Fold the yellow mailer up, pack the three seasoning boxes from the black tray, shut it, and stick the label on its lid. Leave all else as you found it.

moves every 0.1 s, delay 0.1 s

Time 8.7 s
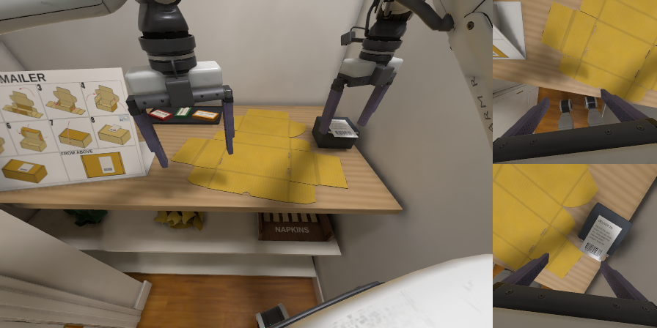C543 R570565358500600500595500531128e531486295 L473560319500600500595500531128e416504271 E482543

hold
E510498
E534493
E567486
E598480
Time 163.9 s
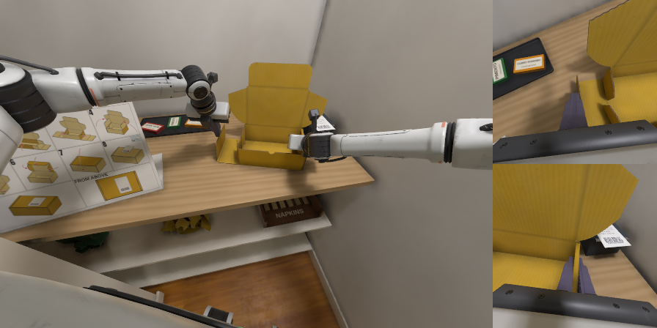C545 R553603386511557582599500486009e589528282 L474597388506589546599500487000e412526311 E513545

L501483502499500486540e480500492
L488478502499500483540
L482483503498500484540
L481501503498500485526
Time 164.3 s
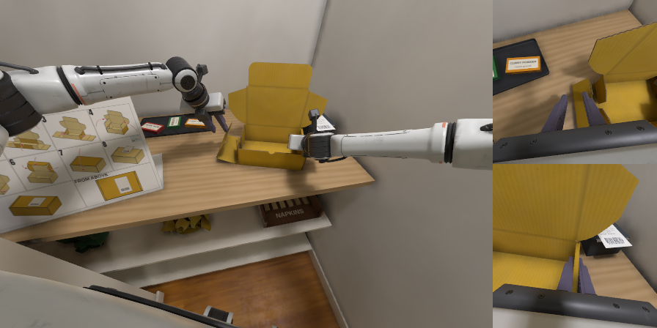C545 R553603387511557582599500487009e589528282 L471590389525586544597478488057e401527306 E513545

L483518503498500487500
L489517501499500492500
hold
L501501500
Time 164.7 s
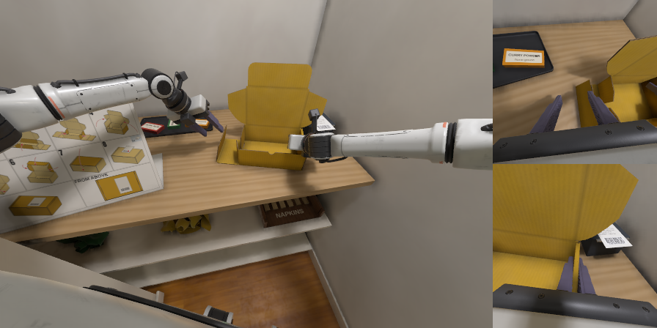C545 R553603386510557582599500487009e589528282 L466595390536583543593465488064e395533303 E513545

hold
hold
L500499500
L498488501500500502500
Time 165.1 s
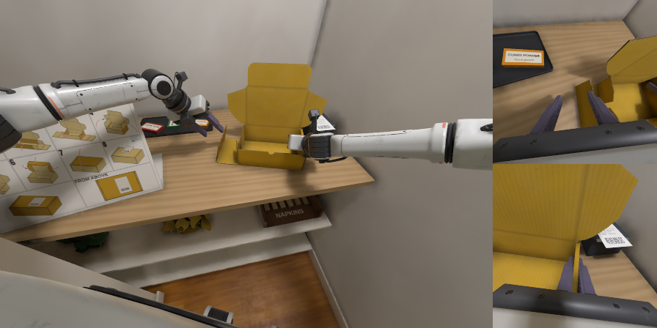C545 R553603386510557582599500487009e589528282 L466594390536583543593466488064e395533303 E513545

L497477501501500504500
L501475500
L505483500
L503510501499500498500e501502501
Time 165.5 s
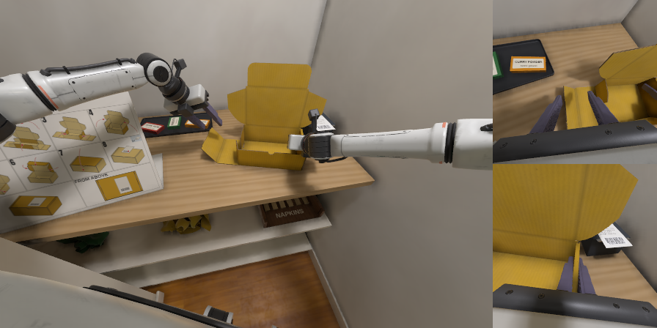C545 R553603386510557582599500488009e589528282 L467585390533584544594469488064e396529303 E513545

L499534501499500496500e497511499
L497530500e496510498
Le498504499
L501500500
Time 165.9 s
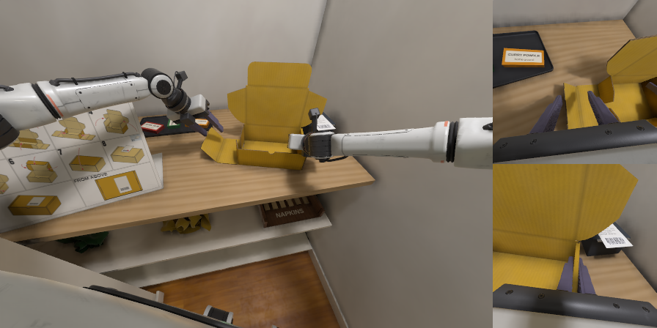C545 R553603386510557582599500488009e589528282 L466595390536583543593466488064e395532303 E513545

hold
L500502501500500500495
L503509500500500502500
L506515500500500504500
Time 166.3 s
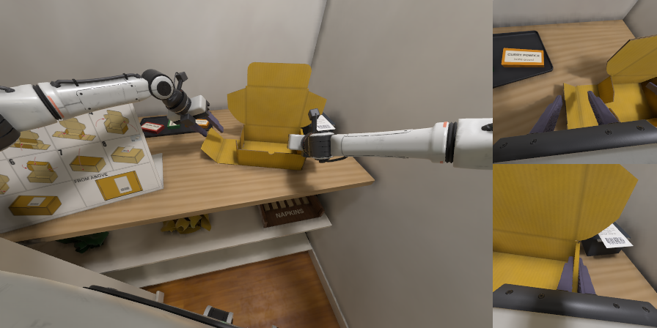C545 R553603386510557582599500488009e589528282 L467596390535583543594467488059e396532303 E513545

L509512499501500504495
L508506499501500504500
L506502499500500503495
hold
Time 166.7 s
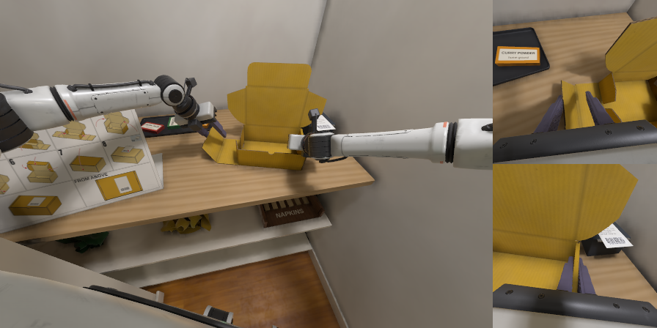C545 R553603386510557582599500488009e589528282 L470599389530585544595472488049e399532305 E513545

L500501501500500500495
hold
L500500500500500500495
hold
